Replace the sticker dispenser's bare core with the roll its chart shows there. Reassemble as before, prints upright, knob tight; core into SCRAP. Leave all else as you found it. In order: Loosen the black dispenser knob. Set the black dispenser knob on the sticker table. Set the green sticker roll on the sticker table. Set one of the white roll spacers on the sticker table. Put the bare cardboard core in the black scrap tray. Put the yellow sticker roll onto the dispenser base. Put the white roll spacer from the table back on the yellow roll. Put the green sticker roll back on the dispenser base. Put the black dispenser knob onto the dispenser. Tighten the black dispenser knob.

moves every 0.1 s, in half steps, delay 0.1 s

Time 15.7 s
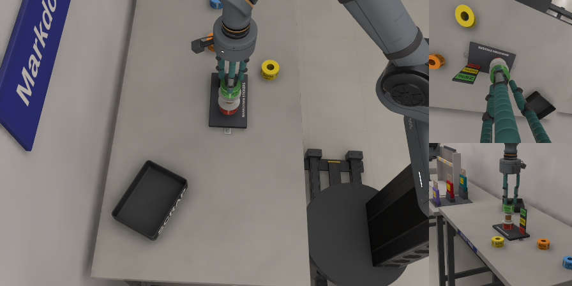C564 R520730407500600500570500428044e556613388

R498500499500610500500
R500500500501612498500
R500500500501612498500
R500500500500602500483
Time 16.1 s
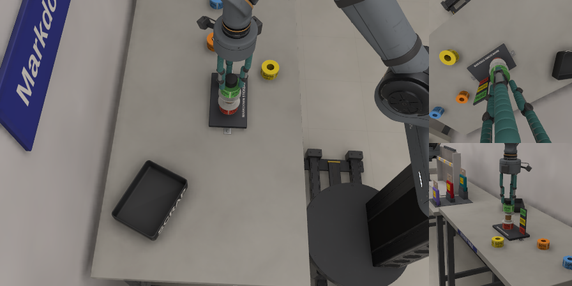C564 R520730407500600500493500400044e555614386

R500500500500562500500
R500500500500512500500
R500498500500454500500
R501498498500410500500
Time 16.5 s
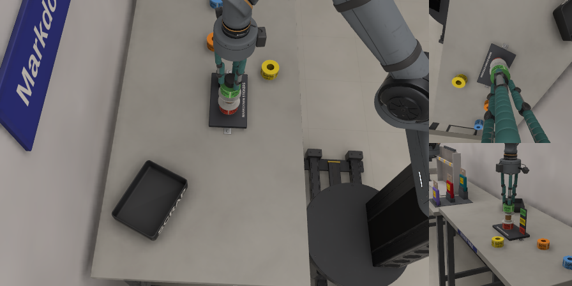C564 R520730407500600500462499407034e555614386

R500496500502394501500
R500494500502390501492
R500494500500390500500
R500492500500390500500
